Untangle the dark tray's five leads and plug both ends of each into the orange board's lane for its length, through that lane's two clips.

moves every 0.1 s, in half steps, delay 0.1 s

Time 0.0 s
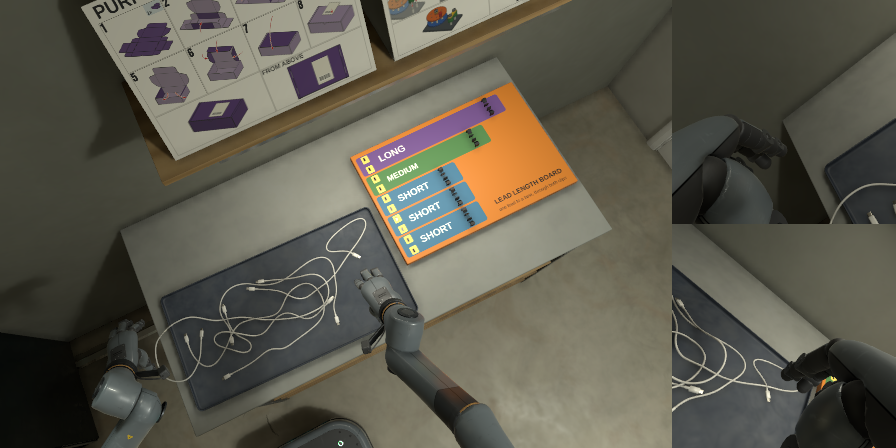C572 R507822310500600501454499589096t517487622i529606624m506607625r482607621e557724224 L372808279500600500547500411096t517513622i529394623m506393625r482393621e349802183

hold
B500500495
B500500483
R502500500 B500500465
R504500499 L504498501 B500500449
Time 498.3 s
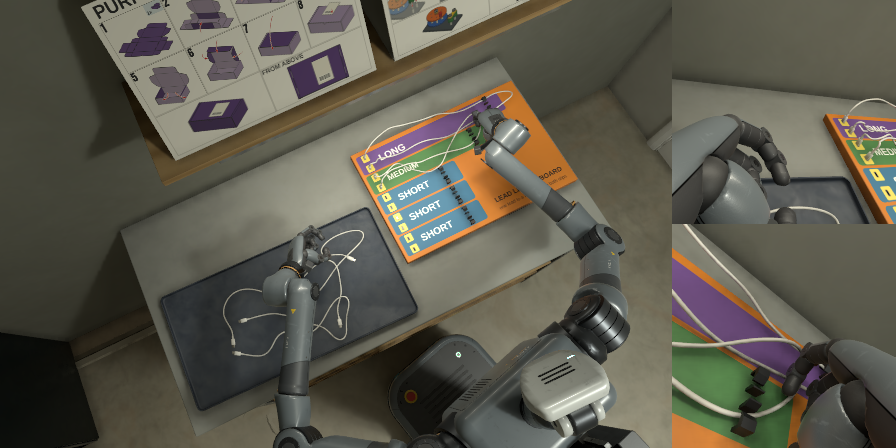C572 R593865441510599502474501597029t517515608i527579609m506543575r487541567e646823343 L474844350572564527548483414009t518472607i526436609m506456574r487460567e466805226

R498468501
R500480502
hold
hold
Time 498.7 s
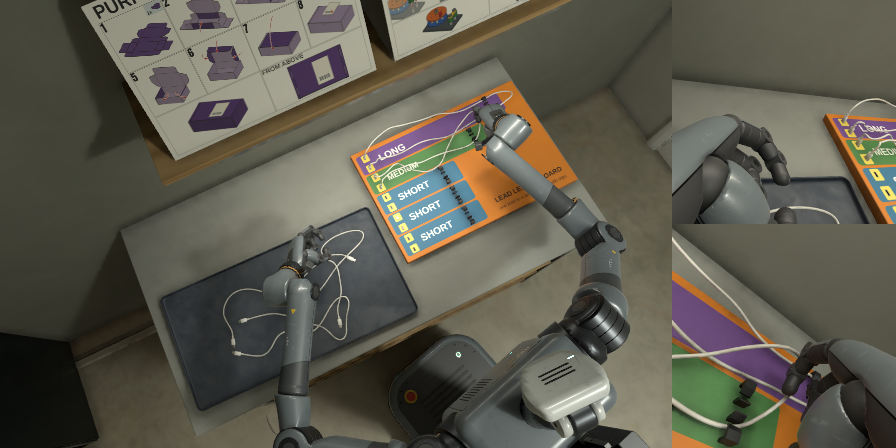C572 R592859441510599502474501597029t517515608i527579609m506543575r487541567e646822344 L474844350572564527548483414009t518472607i526436609m506456574r487460567e466805226

Ri500501500
R500496500i500499500
R500484500
R500470500
R500462500
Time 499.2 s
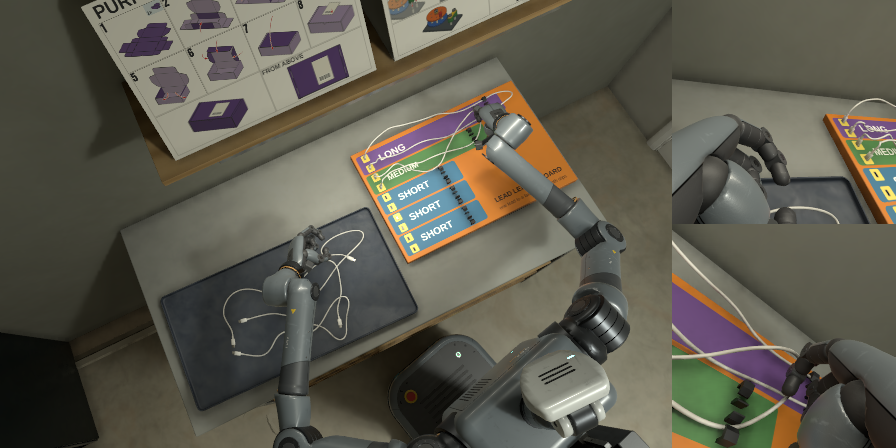C572 R592858441510599502474501597029t517515608i527578609m506543575r487541567e646821344 L474844350572564527548483414009t518472607i526436609m506456574r487460567e466805226

R502462499500498500500t500503500i500497500
R509464498500492502500t500508500i499492500
R517464496497484505500t500512500i499488500
R530464495496474509500t500511500i499488500e538476497
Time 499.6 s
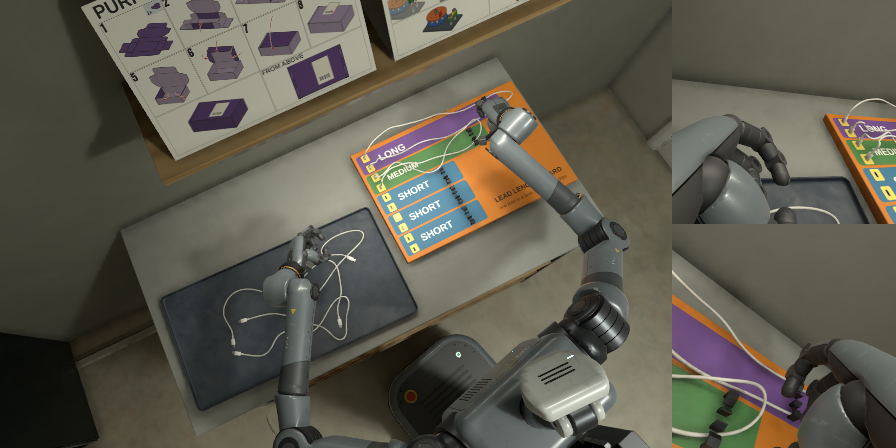C572 R593850441509600502471501596025t517518608i527575609m506543575r487541567e648819345 L474844350572564527548483414009t518472607i526436609m506456574r487460567e466805226

R538464495495468511500i500495500
R534468496495470511500t500504500i500496500
R524476495496478509500t500494499i500498499m500500499r500500499
R513486497497488503500t500496499i500494498m500500498r500500497
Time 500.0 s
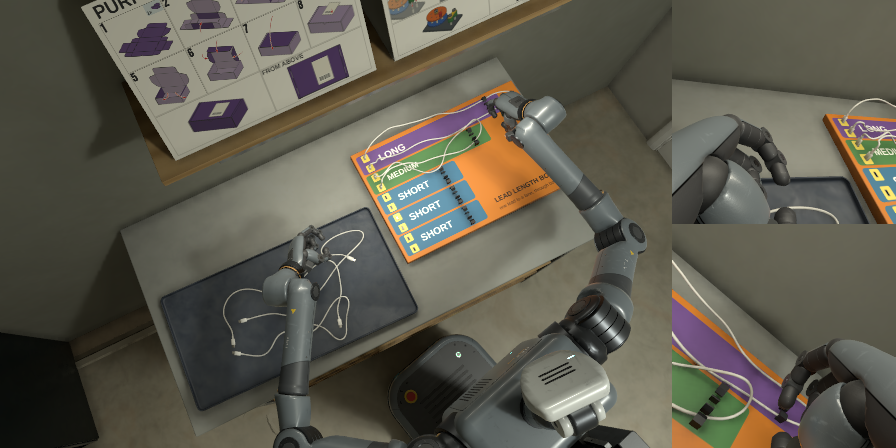C572 R600842440501600500452500588009t518529608i526565609m506543575r487541567e656814344 L474844350572564527548483414009t518472607i526436609m506456574r487460567e466805226

Rt500499500i500499500m500501500r500499500
R500500500500500500500m500500501r500500501
Rt500504500
R496502501500502498500t500501500i500499500
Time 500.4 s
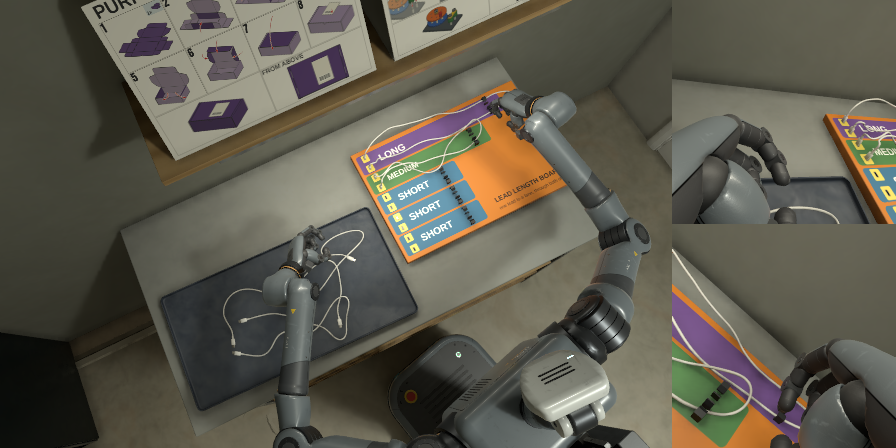C572 R601840440500600499447500585010t518527608i525562608m506544575r487540566e657813344 L474844350572564527548483414009t518472607i526436609m506456574r487460567e466805226

R475502502504508491500t500502500i500500501
R450506504509514481500t500501500i500498500r500500499
R427522505513520472500t500502500i500501500
R415538504516526467500
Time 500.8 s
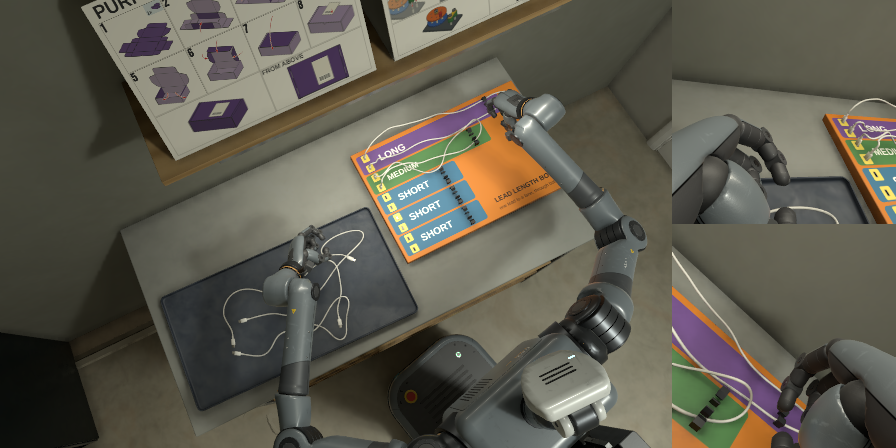C572 R598841440505600501451501587008t518528608i525562609m506544575r487541567e653813346 L474844350572564527548483414009t518472607i526436609m506456574r487460567e466805226

R419546505516524469500i500501500
R430546508512518474500r500500501
R451540507508510485500
R470532505
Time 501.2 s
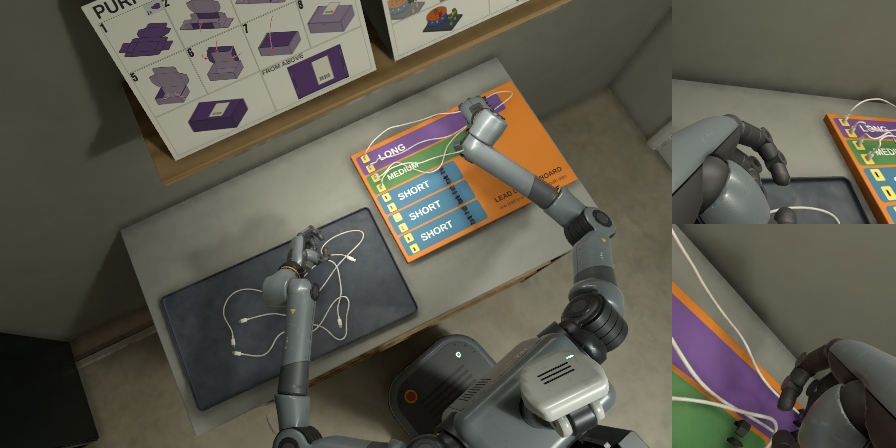C572 R580851442531595508468502595007t518530608i525563609m506544575r487541566e636816352 L474844350572564527548483414009t518472607i526436609m506456574r487460567e466805226

R487520501
hold
hold
hold
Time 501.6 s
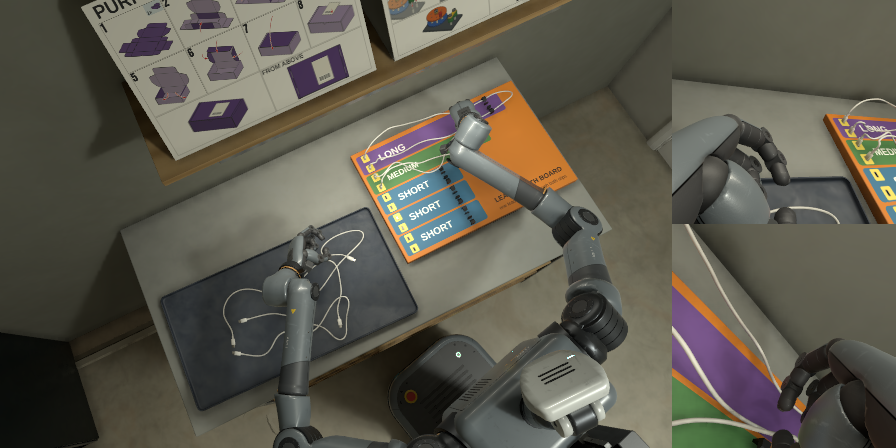C572 R576855443533594509470501595007t518530608i525562609m506544575r487541567e632817352 L474844350572564527548483414009t518472607i526436609m506456574r487460567e466805226

R496516499
R492532498
R492538498
R494534499
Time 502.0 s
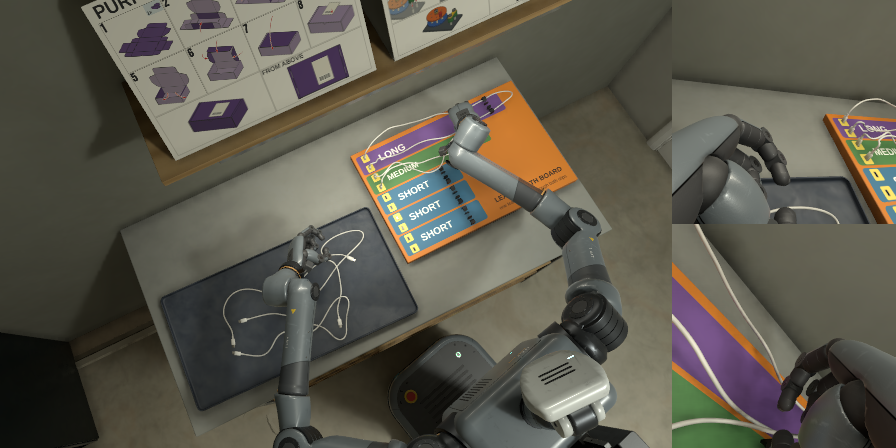C572 R576857443532594509469501595007t518530608i525562609m506544575r487541567e631818352 L474844350572564527548483414009t518472607i526436609m506456574r487460567e466805226

R497528497
R499520498
R500512500
hold
